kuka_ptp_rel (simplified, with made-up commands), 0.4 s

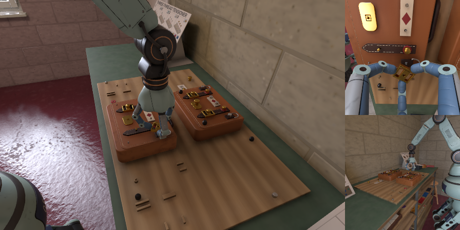R joints 12 17 117 3 38 34, 403 -87 100, 0 0 -100, 67 -74 0, 34, tips 0 -23 132, 23 14 132, -22 12 132. Torso joints 279. Base. Camera 146 -437 503, 52 58 -63, 76 -65 3

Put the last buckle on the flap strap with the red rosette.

PTP_REL {A1 -6.36, A2 -4.67, A3 7.50, A4 -1.89, A5 -3.08, A6 -15.58}
GRIP(18.5)
SET_middle({middle_x 0.2, middle_y 0.4, middle_z -0.9})
